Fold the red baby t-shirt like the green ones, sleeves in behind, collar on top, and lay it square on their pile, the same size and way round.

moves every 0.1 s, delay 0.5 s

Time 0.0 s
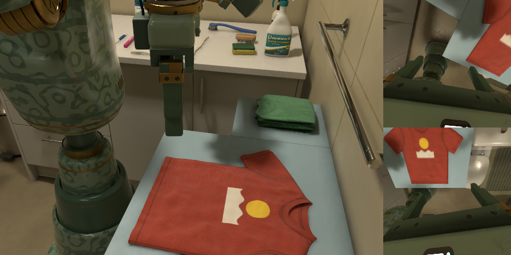C534 R494557347500600500502500400110e423488340 L499582448500600500502500400110e499523521

hold
Re499509494
R499500500e499522485
Re499532480
Re501535480 L499499500
Re504536483
Re505535485
Re507534488
Re508533490
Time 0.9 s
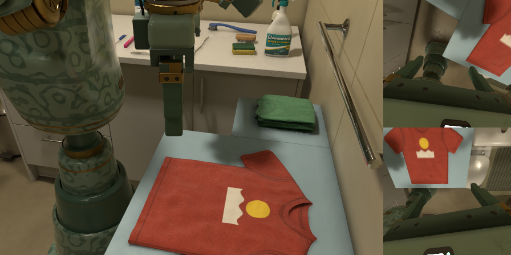C534 R494557347500600500502500400110e423492337 L499582448500600500503500400110e499523521

R499500500e509532492
Re510529494
Re509529495
Re510525497
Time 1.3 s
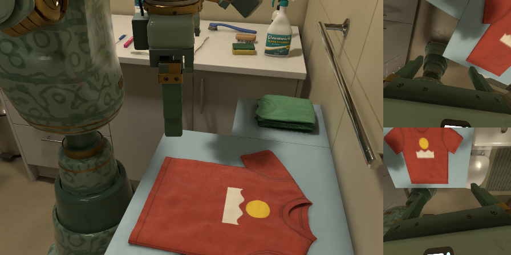C534 R494557347500600500502500400110e424507330 L499582448500600500503500400110e499523521

Re510523498
Re508517499
hold
hold
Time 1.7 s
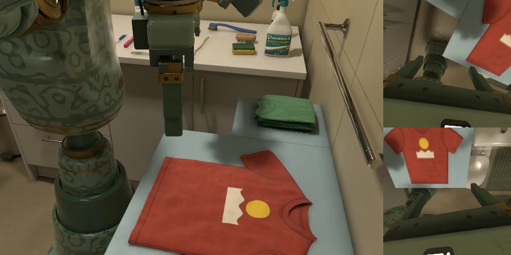C534 R494556347500600500502500400110e427520326 L499582448500600500503500400110e499523521

hold
Re502502500
hold
hold
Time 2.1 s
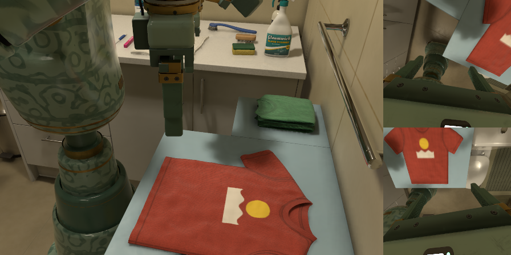C534 R494557347500600500502500400110e432530325 L499582448500600500503500400110e499523521

hold
R499500500
Re501500500
hold
hold
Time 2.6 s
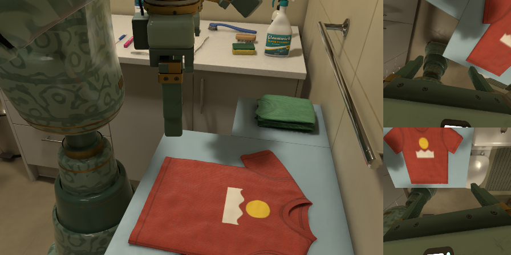C534 R494557347500600500502500400110e432531325 L499582448500600500503500400110e499523521

R501501507500498500460 L501500504500498500460
R502503513500496500460e511511500 L501500509500496499460
R503504517500495500460 L502500512500495499460
R504506518500494500478e513509501 L502501513501494499480
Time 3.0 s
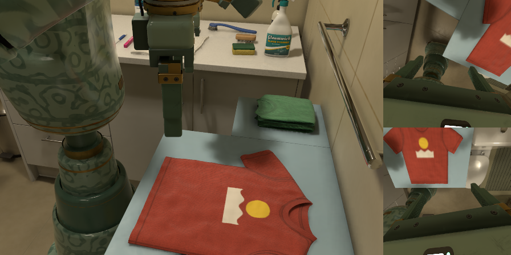C534 R494557347499600500502500400110e432531325 L499582448500600500503500400110e499523521

R505505519500494500500 L503499513501493499500
R505506521500493500500 L502499514501493499500
R505506524500492500500e514500502 L503499516501493499500
R506507527500491500500 L504499518501492499500
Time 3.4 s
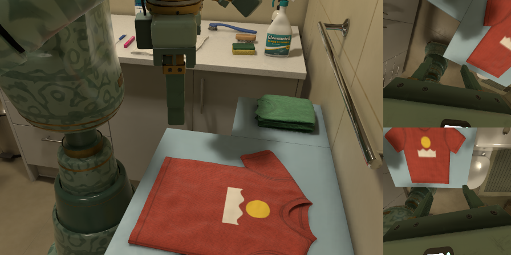C534 R495558351499600500507500400062e435534326 L499582451501600500507500400056e499522523

R507508529501491500500e516496503 L504499521501490499500
R507509532501490500500e516489503 L504500522501489498500
R508509534500489499500e520489506 L505500524502489498500
R508510537500487499500e524496508 L505499525502488498500
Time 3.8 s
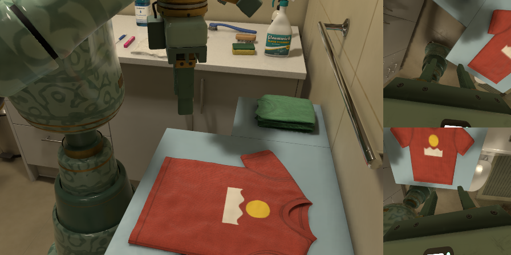C534 R497560359499600500516500401050e439536326 L500582456502600501516501401050e498520527

R509511540501487500500e531504512 L505499527502487498500
R510512541501486500500e533505515 L505499528501487498500
R510513543500486500500e536509518 L506500530502486498500
R510512544500486500500 L506499530502485498500
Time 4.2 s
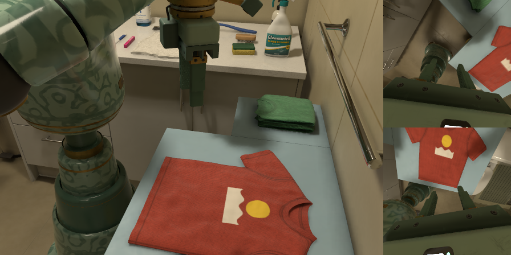C534 R500564373500600499531499405050e449533329 L502582466504600504532502405050e497517536

R510513544501486500500 L506500530502486498500
R511512544501485499500 L506499530502486498500
R510512543500486499500 L506499530502486497500e490497523
R509512542500486500500 L505499529502486497500
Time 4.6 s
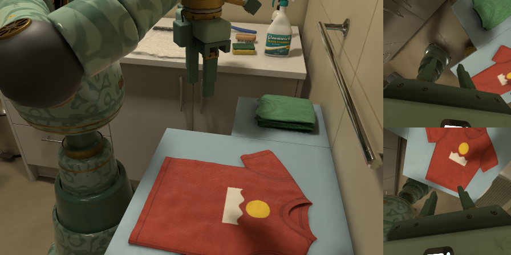C534 R504569388500600499548500412050e459534333 L504582476506600506547503412050e495516543

R509512540501487500500 L505499528502487498500
R509511538501487500500e524515531 L505499526501487498500
R508510535501488499500e521515532 L505499524501488498500
R508509533500489499500 L504500523501489499500
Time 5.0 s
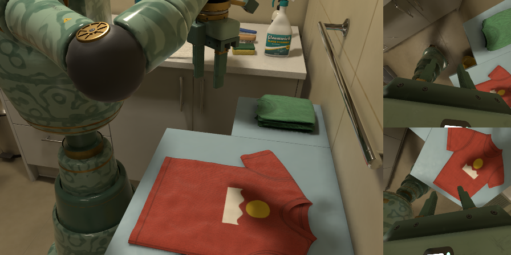C534 R509575408500600499567500426050e478539346 L507582491508599511567503426050e490513555

R507509530500491499500 L503499521502490499500
R506508527501491500500 L503500519502491498500
R505507524501492500500 L503499516501492498500
R505506522500493499500 L502499514501493499500
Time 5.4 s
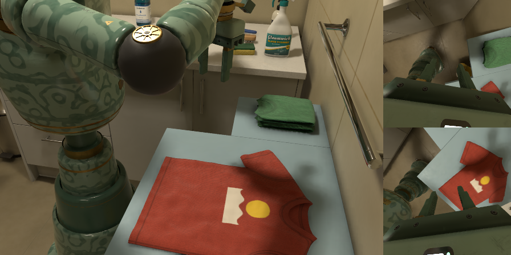C534 R513580425499600500580500440050e488544360 L510582502509599514580502440050e486512562

R504505520500494499500 L502499513501494499500
R504505518500494500500e505510518 L502500513501494499500
R504505516501494500500 L502500512501495499500
R503504514501495500500 L502500510501496499500
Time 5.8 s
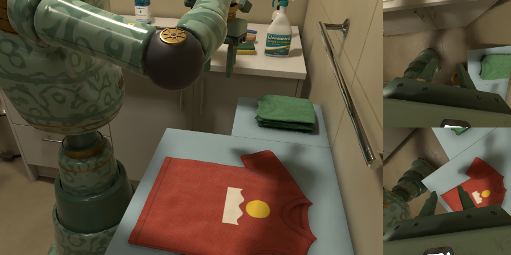C534 R516584436499600500587500451050e494548370 L511582510508598517587501451050e482511567

R502502508500497499500 L501499505500497499500
R500500503 L500499502
hold
hold
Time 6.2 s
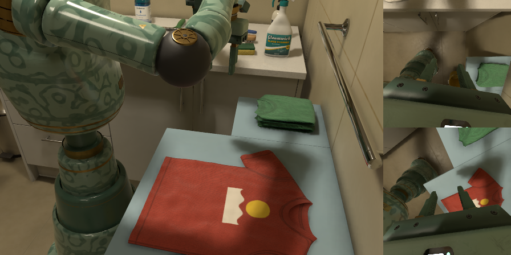C534 R517586443500600500591500458050e496550376 L512582515508598518591500458050e481511569

hold
hold
B500500498
B500501493
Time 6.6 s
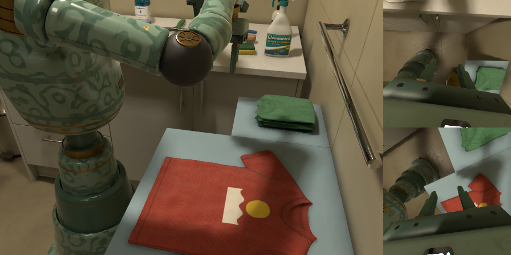C534 R518587447500600500592500461050e497552380 L513581517508598519592500461050e479511571

B501503486
B502505478
R500500500 B502506470
B502508462
B502509455
B503510449
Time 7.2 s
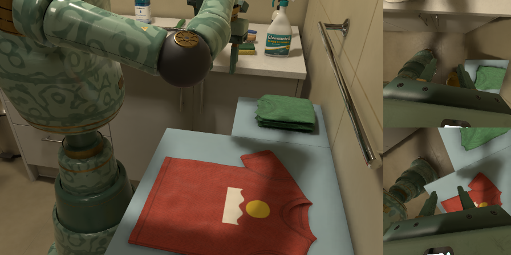C534 R518586445500600500591500459050e495552379 L514581515509598519591500459050e482511570

B504511443
B504513437
B504514431
B505515427
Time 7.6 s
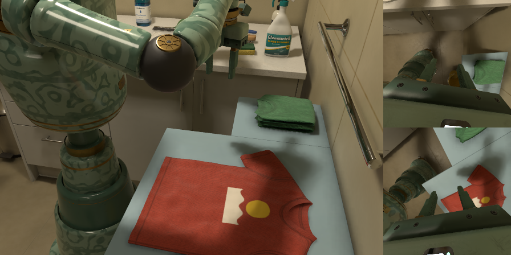C534 R516587437500600500586500450050e487552374 L520581508511598518587500450050e493511565

B506516423
B506516420
B506516417
B506517415
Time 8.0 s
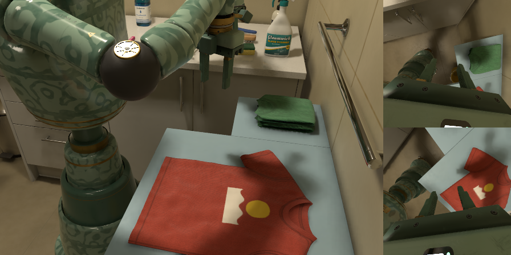C534 R512587424500600500576500435050e471552367 L528582493514598516576500435050e512511554

B505517414
B505517413
B506517413
B506517414
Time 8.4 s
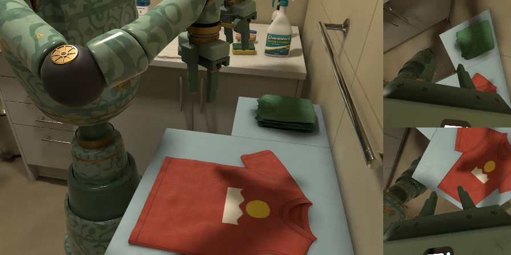C534 R504587410500600500561500421050e456552363 L533582475516598512561500421050e528511541

B506517416
B506516419
B505516422
B505515426
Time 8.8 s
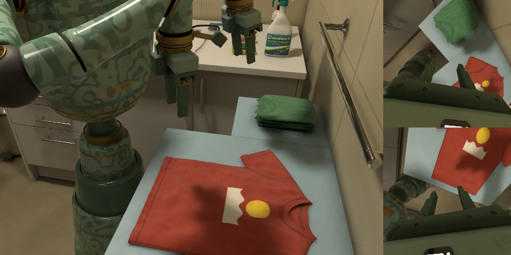C534 R490587396500600500540500408050e432552363 L535581451519598508540500408050e546511516

B505514430
B504513434
B504512440
B503511446
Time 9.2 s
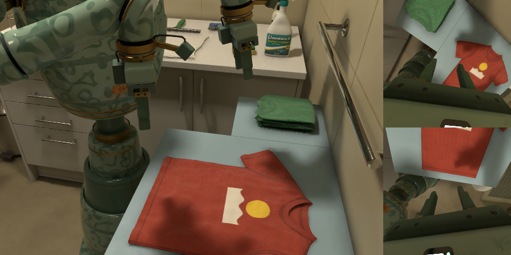C534 R474587386500600500516500401050e409552368 L531582428520598503516500401050e558511489

B503510453
B502508460
B502507467
B502505474
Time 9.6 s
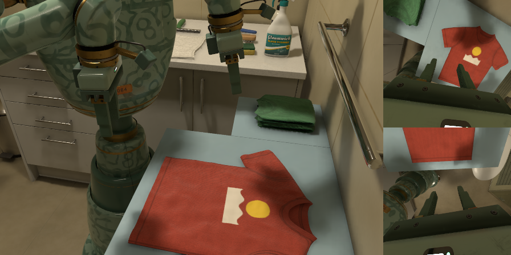C534 R458587380500600500494500400050e388552378 L522582409521598499494500400050e562511459

B501504482
B501502490
hold
hold
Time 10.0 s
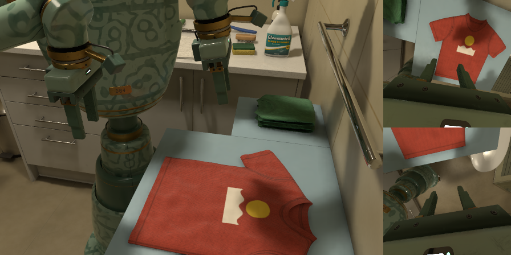C534 R449587379500600500483500401050e381552384 L517582401520598496483500401050e562511447

hold
R504502499 L502502495
R508504497 L504505489500500499500
R511506494 L506507485500500498500
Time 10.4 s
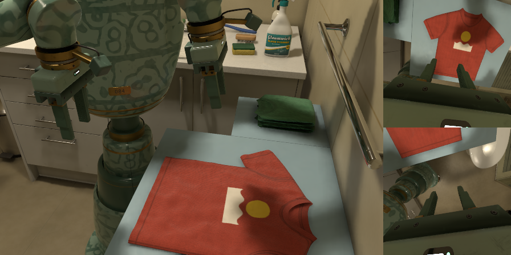C534 R446587379500600500478500402050e377552388 L514581397520598495478500402050e561511439

R511507493 L506508484
R512508494 L507508483499500498500
R514509494 L508510481499500498500
R516510493 L509512478499500498500
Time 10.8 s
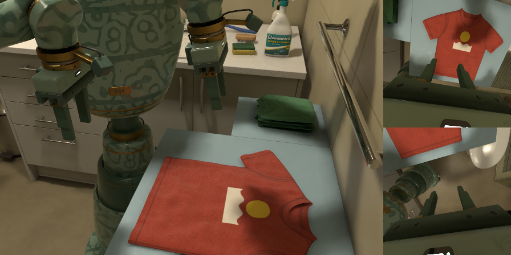C534 R447587378500600500479500402050e379553388 L515582395521598495479500402050e561512439

R517512491 L510514475499500497500
R518515490 L512516474499500497500
R518517491e522517507 L513518473499500497500
R518518491500499500500 L515519472498500496500
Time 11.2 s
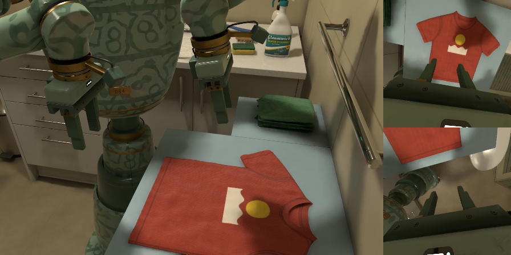C534 R453591375500600500479500402050e384555388 L518586388523597495479500402050e559514435

R518519491 L517521472498500496500
R517521492 L518523473499500496500
R516522493 L517524474499500497500
R514523494 L517524476498500497500
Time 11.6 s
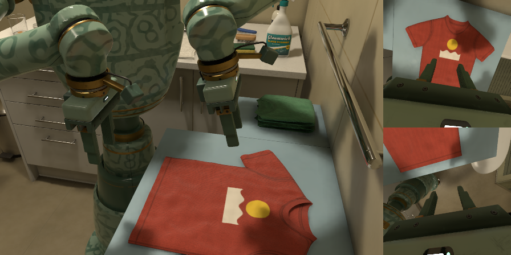C534 R459596372500600500479500402050e390558389 L522592378527596495479501402050e556518432

R512523494 L518524478
R511523495 L518524480
R510522496 L516524481499500499500
R508521497 L515523483
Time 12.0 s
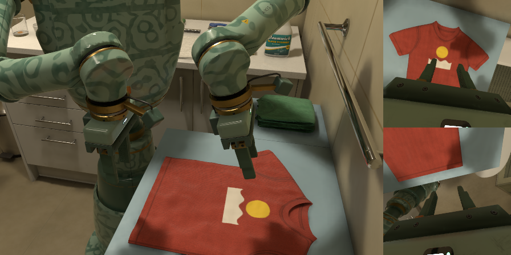C534 R467605368499600501479501402050e400565392 L530602367532594494479501402050e552526427

R506519496 L514521486499500499500
R505517497 L512519488
R505516499 L511517490
R504514500 L509515491
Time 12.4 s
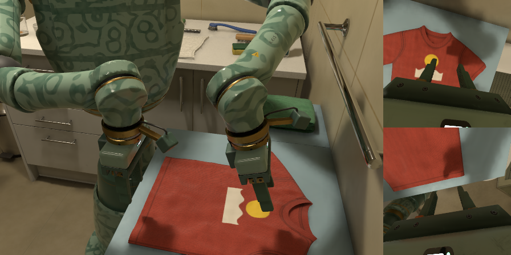C534 R472614366499600501479500402050e407569396 L537612358535594493479501402050e548535423

R502512499 L509514493499500499500
R501511499 L508512494
R502510500 L507510496
L504506497
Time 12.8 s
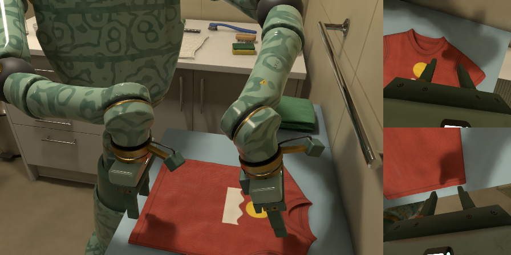C534 R474623364499600500479500402050e411571399 L543621352536593493480501402050e544542421

hold
R499500500
R499500500
hold
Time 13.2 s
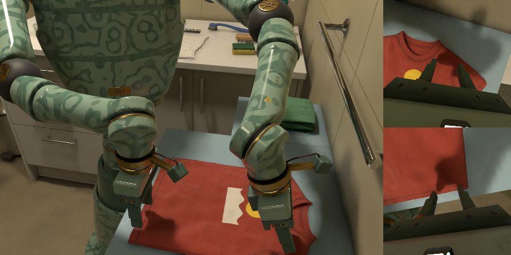C534 R476628364500600500479500402050e413572400 L547627349537593493480500402050e539548419

hold
hold
R500498501 L499498501
hold
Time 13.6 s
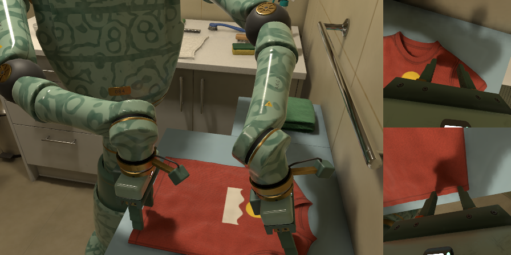C534 R476629364500600500479500402050e414573401 L548628349537593493480500402050e538549419

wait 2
R500502500 L501502501
R500504501 L502504502
R501506501 L504506503
R501507501 L505507503
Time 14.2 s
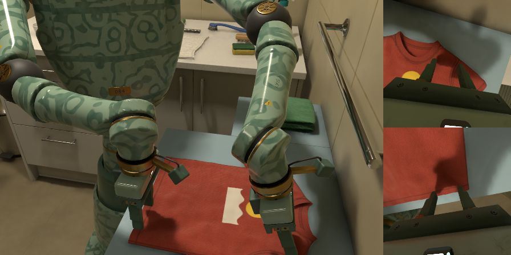C534 R476629364500600500479500402050e414573401 L547628349537593493480500402050e539549419

R501507501 L504507503
R501505501 L502505502
L501502501
hold
hold
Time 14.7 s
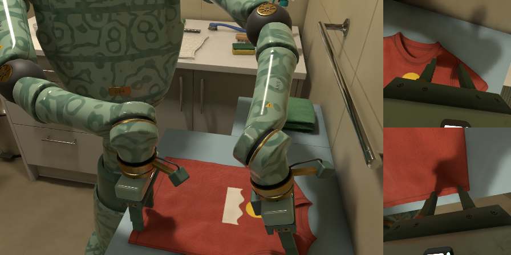C534 R476631364500600500479500402050e414573402 L549630349537593493480500402050e539551420

R500500500 L500500501
R500502500 L500501500
R500503501 L501502500
R500503501 L501502500
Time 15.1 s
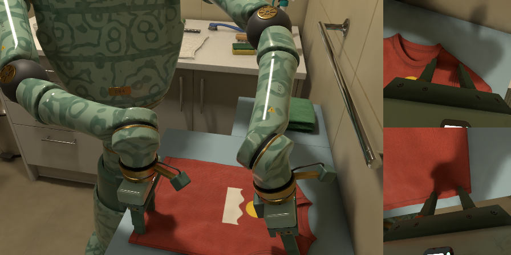C534 R477633364500600500479500402050e415573402 L550632350537593493480500402050e539551420

R500502501500500499500 L501502500
R500502501 L501503500
L501503500
L501503500
R500503500
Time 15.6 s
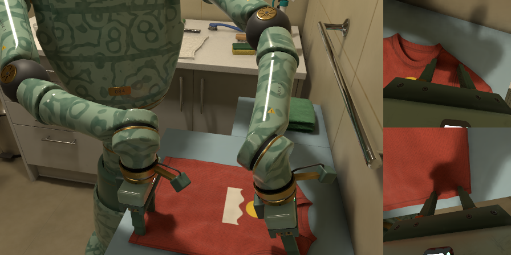C534 R477633364500600500479500402050e415573402 L550632350537593493480500402050e539552420

L501503501
hold
hold
R500503501500500500490 L501503500499500500490
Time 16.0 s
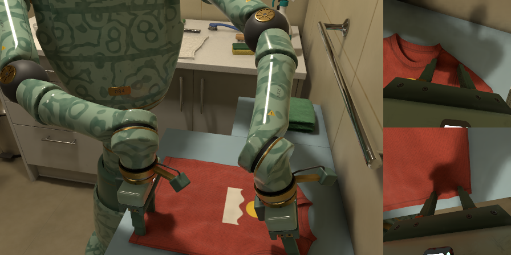C534 R477634364501600500480500402050e415574402 L550633350537593493480500402050e538553420

hold
R500502500 L501503501500500500500
R499502500
L501503500
R499503500
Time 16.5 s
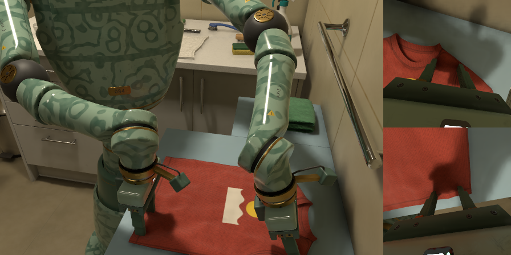C534 R477634364500600500480500402050e415574402 L550633350537593493480500402050e538553420

hold
hold
R499503500500500501490 L501503500500500500490
hold
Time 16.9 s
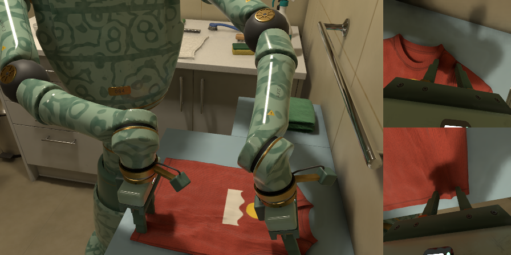C534 R477634364501600500480500402040e415574402 L550633350537593492479500402040e538553420

hold
L501503501500500500497
R499502500 L501503501500500500490
R499502500500500500497
R499503500500500500490 L500503500500500500509
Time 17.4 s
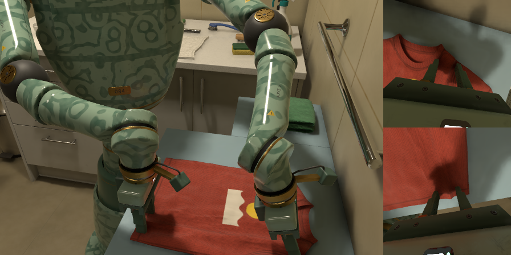C534 R477634364500600499480500402040e415574402 L551633350537593492479500402030e538553420

hold
R499503500501500500509
hold
L501504501
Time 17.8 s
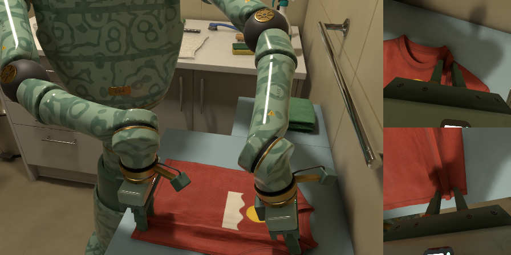C534 R477634364500600499480500402030e415574402 L551633350537593492479500402021e538553420

hold
hold
R500502500
hold
